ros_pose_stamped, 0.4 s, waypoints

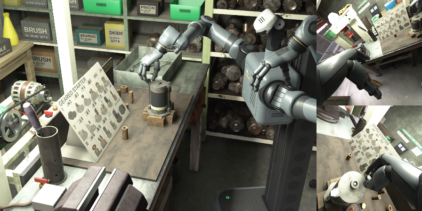R 579 -111 1027, 4 0 -100, 95 32 4, 19, tips 17 29 123, 25 65 125, 6 65 125, -13 40 67. L 208 422 1249, 0 1 -100, -100 0 0, 96, tips 17 13 122, 29 -106 123, 6 -107 125, -18 -107 121. Base. Camera 675 1584 1848, -7 -87 -49, -100 8 -1
right_pose: {position: {x: 0.5793, y: -0.1108, z: 1.0271}, orientation: {x: 0.582, y: 0.813, z: 0.012, w: 0.016}}
right_gripper: {position: 0.0192}
right_thumb: {thumb_x: 0.0167, thumb_y: 0.0291, thumb_z: 0.1235}
right_index: {index_x: 0.0251, index_y: 0.0646, index_z: 0.1248}
right_middle: {middle_x: 0.0056, middle_y: 0.0649, middle_z: 0.1245}
right_ring: {ring_x: -0.0131, ring_y: 0.0403, ring_z: 0.0667}
left_pose: {position: {x: 0.2075, y: 0.4217, z: 1.2492}, orientation: {x: -0.707, y: 0.707, z: 0.003, w: 0.001}}
left_gripper: {position: 0.0960}
left_thumb: {thumb_x: 0.0169, thumb_y: 0.0127, thumb_z: 0.1220}
left_index: {index_x: 0.0291, index_y: -0.1060, index_z: 0.1235}
left_middle: {middle_x: 0.0056, middle_y: -0.1069, middle_z: 0.1246}
left_ring: {ring_x: -0.0180, ring_y: -0.1070, ring_z: 0.1210}
base: {forward: 0.0000, left: 0.0000, turn_left: 0.000}

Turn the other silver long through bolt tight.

right_pose: {position: {x: 0.5803, y: -0.1143, z: 1.0277}, orientation: {x: 0.215, y: 0.976, z: 0.021, w: 0.005}}
right_gripper: {position: 0.0200}
right_thumb: {thumb_x: 0.0169, thumb_y: 0.0284, thumb_z: 0.1235}
right_index: {index_x: 0.0247, index_y: 0.0647, index_z: 0.1247}
right_middle: {middle_x: 0.0056, middle_y: 0.0649, middle_z: 0.1246}
right_ring: {ring_x: -0.0133, ring_y: 0.0401, ring_z: 0.0658}
left_pose: {position: {x: 0.2076, y: 0.4217, z: 1.2492}, orientation: {x: -0.707, y: 0.707, z: 0.000, w: 0.000}}
base: {forward: -0.0001, left: 0.0000, turn_left: 0.000}
